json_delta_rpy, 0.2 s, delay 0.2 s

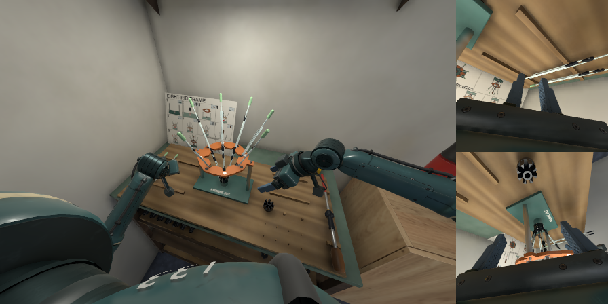R 479 7 935, 16 55 -82, -97 26 -1, 96. L 434 403 872, 51 36 -78, -58 82 0, 26. Base. Head 19 40. Camera 110 28 1342, 72 25 -64, 33 -95 0

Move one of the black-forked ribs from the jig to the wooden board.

{"left": {"position": {"x": -17.0, "y": -40.4, "z": 23.7}, "rotation": {"roll": 7.5, "pitch": -7.5, "yaw": 2.1}, "grip": 0.33}}
